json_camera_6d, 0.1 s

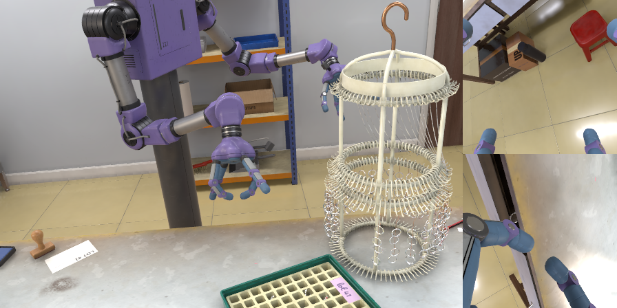R 16 131 1202, 8 99 -13, -86 0 -52, 26, tips 0 -23 163, 146 0 157, 0 23 163, -146 0 158. L 472 -203 1647, 29 86 -41, -95 22 -20, 195, tips 0 110 179, 110 0 179, 0 -110 179, -110 0 179. Camera 1458, -11 -90 -42
{"right": {"position": [0.016, 0.131, 1.202], "rotation": [0.511, -0.150, -0.846, -0.856, 0.001, -0.517], "gripper": 0.026, "thumb": [0.000, -0.023, 0.163], "index": [0.146, 0.000, 0.157], "middle": [0.000, 0.023, 0.163], "ring": [-0.146, 0.000, 0.158]}, "left": {"position": [0.472, -0.203, 1.647], "rotation": [0.081, -0.452, -0.888, -0.955, 0.220, -0.199], "gripper": 0.195, "thumb": [0.000, 0.110, 0.179], "index": [0.110, 0.000, 0.179], "middle": [0.000, -0.110, 0.179], "ring": [-0.110, 0.000, 0.179]}}

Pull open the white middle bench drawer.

{"right": {"position": [0.007, 0.157, 1.217], "rotation": [0.487, -0.144, -0.861, -0.870, 0.005, -0.493], "gripper": 0.027, "thumb": [0.000, -0.023, 0.163], "index": [0.146, 0.000, 0.157], "middle": [0.000, 0.023, 0.163], "ring": [-0.145, 0.000, 0.158]}, "left": {"position": [0.472, -0.203, 1.647], "rotation": [0.081, -0.451, -0.889, -0.955, 0.220, -0.199], "gripper": 0.195, "thumb": [0.000, 0.110, 0.179], "index": [0.110, 0.000, 0.179], "middle": [0.000, -0.110, 0.179], "ring": [-0.110, 0.000, 0.179]}}
